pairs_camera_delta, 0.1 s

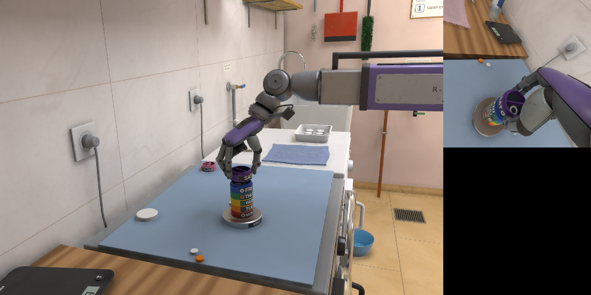R 47 58 890, 5 96 28, -96 12 -24, 49, tips 15 14 122, 24 79 123, 7 79 123, -8 28 64, -17 30 56. Base. Camera 1307, -4 -96 -28

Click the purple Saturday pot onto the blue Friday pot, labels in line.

position x=-1 y=+1 z=-1 rotation rx=-0.3 ry=-0.6 rz=+0.0 grip=-15 thumb thumb_x=+1 thumb_y=+21 thumb_z=-5 index index_x=-1 index_y=-12 index_z=-1 middle middle_x=+0 middle_y=-12 middle_z=-3 ring ring_x=+0 ring_y=+0 ring_z=-1 little little_x=+1 little_y=+0 little_z=+0 | base forward=+0 left=+0 turn_left=+0.0
